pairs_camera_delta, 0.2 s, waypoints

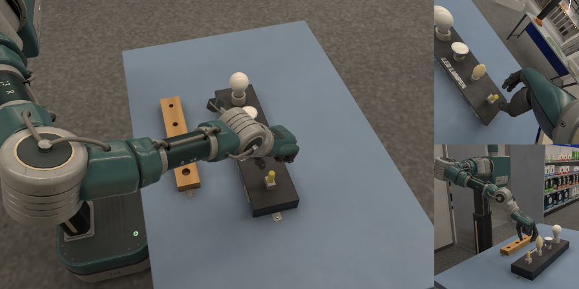R 121 34 845, 3 59 81, 80 -50 33, 31, tips 15 24 124, 24 70 126, 6 70 125, -10 42 59, -22 41 53. Base. Camera 874, -2 -59 -81

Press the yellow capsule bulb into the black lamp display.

position x=-34 y=-19 z=-40 rotation rx=+0.0 ry=-0.3 rz=+0.1 grip=+15 thumb thumb_x=+0 thumb_y=-7 thumb_z=+1 index index_x=+0 index_y=+8 index_z=+0 middle middle_x=+1 middle_y=+7 middle_z=+0 ring ring_x=+0 ring_y=-1 ring_z=+5 little little_x=+0 little_y=+0 little_z=+2 | base forward=+0 left=+0 turn_left=+0.0
